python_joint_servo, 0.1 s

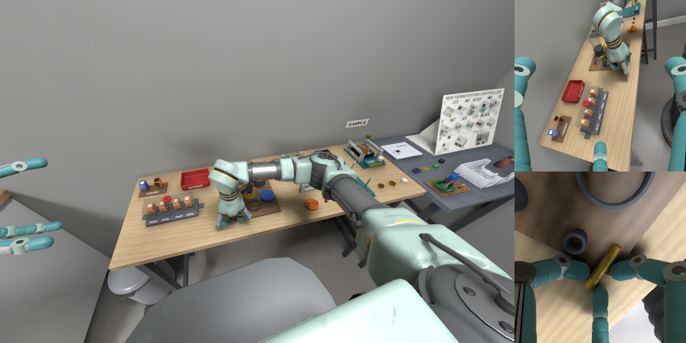R joints 69 21 -84 102 -146 112 47, 449 -46 6, 0 0 -100, -100 6 0, 26, tips 0 -21 133, 18 11 133, -18 11 133. L joints 14 66 21 123 -84 89 -139, 378 278 323, 33 -85 -42, -91 -41 9, 142, tips 0 82 147, 71 -41 147, -71 -41 147. Torso joints 392. Base. Camera 103 -23 581, 68 -23 -70, -31 -95 0
right.servo_j([1.207, 0.360, -1.475, 1.782, -2.554, 1.960, 0.819])
right.gripper.move(0.026)
right.move_thumb(0.000, -0.021, 0.133)
right.move_index(0.018, 0.011, 0.133)
right.move_middle(-0.018, 0.011, 0.133)
left.servo_j([0.242, 1.154, 0.364, 2.149, -1.463, 1.560, -2.423])
left.gripper.move(0.142)
left.move_thumb(0.000, 0.082, 0.147)
left.move_index(0.071, -0.041, 0.147)
left.move_middle(-0.071, -0.041, 0.147)
torso.move(0.392)
base.move(0.000, 0.000, 0.000)

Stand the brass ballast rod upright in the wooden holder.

right.servo_j([1.225, 0.360, -1.478, 1.786, -2.538, 1.963, 0.787])
right.move_middle(-0.019, 0.011, 0.132)
